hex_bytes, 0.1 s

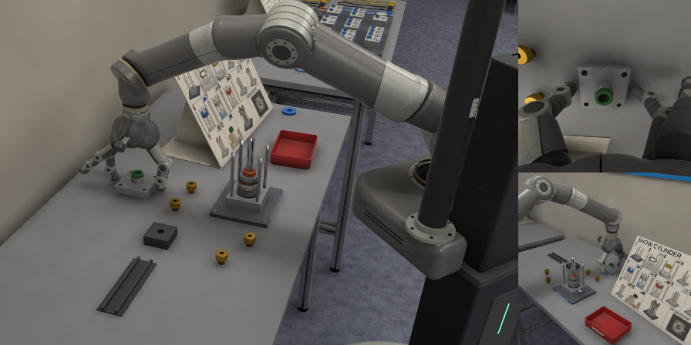R -256 794 1268, -3 100 1, -96 -3 27, 99, tips 0 -62 176, 30 125 157, 0 60 178, -30 123 159. Base. Camera 824, 3 51 86, 100 -6 0

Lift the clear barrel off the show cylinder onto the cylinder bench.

7F77FF74480080080057D800800800800800800800800800800800800800800800
